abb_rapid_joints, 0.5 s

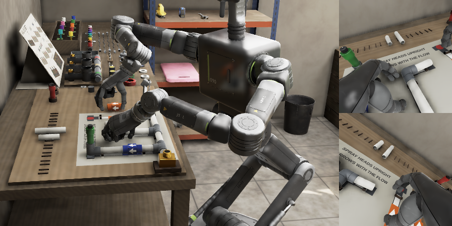R joints 110 55 -102 132 58 -87 107, 443 -201 929, 5 11 -99, 91 -43 0, 61, tips 15 9 124, 23 84 126, 7 85 125, -10 40 66, -21 40 60. L joints 77 31 -73 101 68 -55 51, 506 -30 892, -20 -42 -89, -90 44 0, 52, tips 15 -13 124, 24 -80 126, 7 -80 126, -10 -40 66, -22 -39 59. Torso joints 227. Base. Camera 1194 1227 1571, -54 -75 -38, -82 57 2
T_ROB_R: MoveAbsJ [110.4,54.6,-102.1,132.2,58.3,-87.0,106.8], vmax, fine, tool0;
T_ROB_R: g_MoveTo 60.7;
T_ROB_R: Set_thumb [14.8,9.0,124.4];
T_ROB_R: Set_index [23.4,84.4,125.6];
T_ROB_R: Set_middle [6.6,84.9,125.1];
T_ROB_R: Set_ring [-9.6,40.2,65.5];
T_ROB_R: Set_little [-20.9,39.6,59.5];
T_ROB_L: MoveAbsJ [77.0,30.9,-73.0,100.7,67.6,-55.0,51.4], vmax, fine, tool0;
T_ROB_L: g_MoveTo 51.9;
T_ROB_L: Set_thumb [14.5,-13.4,124.4];
T_ROB_L: Set_index [24.0,-80.1,125.9];
T_ROB_L: Set_middle [6.5,-80.5,125.5];
T_ROB_L: Set_ring [-9.7,-40.0,66.1];
T_ROB_L: Set_little [-21.7,-39.0,59.4];
Set_torso [226.8];
Set_base [0.0,0.0,0.0];

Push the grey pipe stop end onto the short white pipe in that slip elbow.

T_ROB_R: MoveAbsJ [116.0,64.0,-106.9,132.1,59.3,-95.5,82.9], vmax, fine, tool0;
T_ROB_R: g_MoveTo 60.6;
T_ROB_R: Set_thumb [14.9,9.2,124.3];
T_ROB_R: Set_index [23.4,84.7,125.6];
T_ROB_R: Set_middle [6.6,85.1,125.2];
T_ROB_R: Set_ring [-9.6,40.1,64.9];
T_ROB_R: Set_little [-21.4,39.4,58.9];
T_ROB_L: MoveAbsJ [76.8,30.9,-73.1,100.6,67.6,-54.9,51.3], vmax, fine, tool0;
T_ROB_L: g_MoveTo 51.7;
T_ROB_L: Set_thumb [14.0,-12.7,125.2];
T_ROB_L: Set_index [24.0,-80.2,125.9];
T_ROB_L: Set_middle [5.7,-80.3,125.6];
T_ROB_L: Set_ring [-9.7,-40.7,65.3];
T_ROB_L: Set_little [-21.6,-39.0,59.4];
Set_torso [227.6];
Set_base [0.1,0.1,0.0];
